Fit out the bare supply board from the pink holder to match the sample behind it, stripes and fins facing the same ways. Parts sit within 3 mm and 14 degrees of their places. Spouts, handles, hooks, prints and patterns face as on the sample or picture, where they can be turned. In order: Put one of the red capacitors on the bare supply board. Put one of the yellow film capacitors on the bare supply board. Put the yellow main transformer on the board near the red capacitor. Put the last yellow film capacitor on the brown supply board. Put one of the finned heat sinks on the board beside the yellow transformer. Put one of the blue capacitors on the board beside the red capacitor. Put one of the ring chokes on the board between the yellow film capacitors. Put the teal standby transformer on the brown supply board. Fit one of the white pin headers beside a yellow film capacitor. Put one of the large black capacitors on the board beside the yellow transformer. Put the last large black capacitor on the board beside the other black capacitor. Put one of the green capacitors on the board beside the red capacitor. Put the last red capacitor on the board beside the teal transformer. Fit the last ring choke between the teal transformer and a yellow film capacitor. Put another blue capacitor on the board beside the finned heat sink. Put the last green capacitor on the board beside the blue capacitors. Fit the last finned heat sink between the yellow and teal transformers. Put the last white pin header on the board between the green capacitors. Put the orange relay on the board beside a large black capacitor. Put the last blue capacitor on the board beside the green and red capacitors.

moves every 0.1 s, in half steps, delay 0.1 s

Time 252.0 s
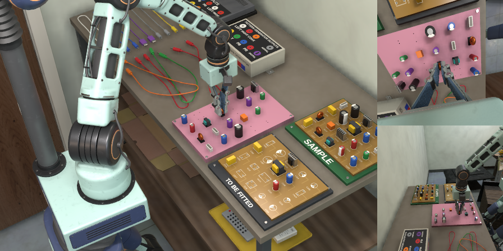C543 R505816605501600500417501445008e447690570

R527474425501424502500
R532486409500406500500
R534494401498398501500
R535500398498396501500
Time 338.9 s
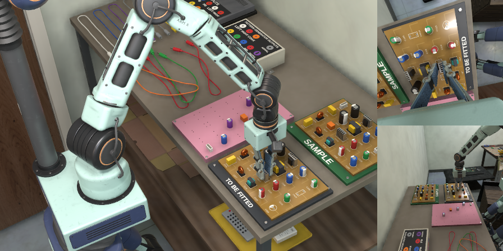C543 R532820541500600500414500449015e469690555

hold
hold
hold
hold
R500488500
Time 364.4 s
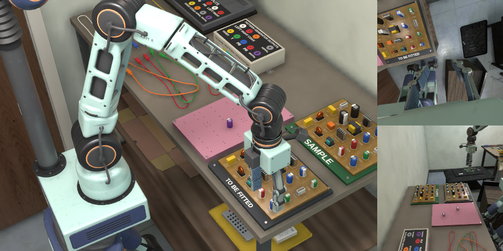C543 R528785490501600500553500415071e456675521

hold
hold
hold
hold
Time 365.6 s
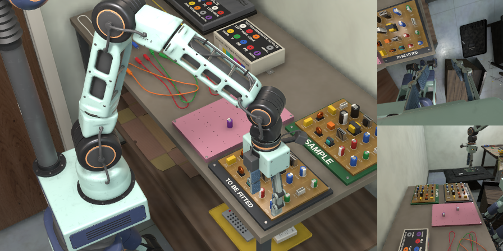C543 R527785488501600500553500415071e456675520

done
